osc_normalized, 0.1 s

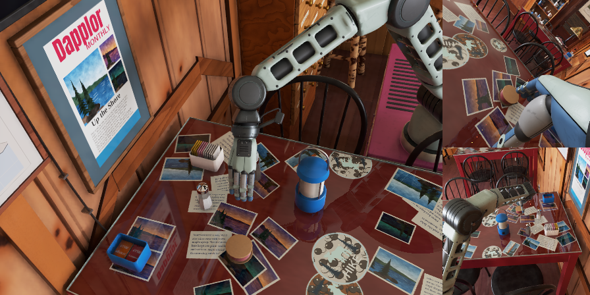R 832 -514 905, -1 -1 -100, 97 23 -1, 81, tips 13 -10 103, 18 89 104, 3 90 105, -11 90 102, -24 88 86. Camera 1398 -276 1649, -62 -33 -71, -39 92 -9

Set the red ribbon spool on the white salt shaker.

[0.142, 0.012, -0.058, 0.000, -0.006, 0.018, -1.00, 0.000, 0.000, 0.000, 0.000, 0.000, 0.000, 0.000, 0.000, 0.000, 0.000, 0.000, 0.000, 0.000, 0.000, 0.000]
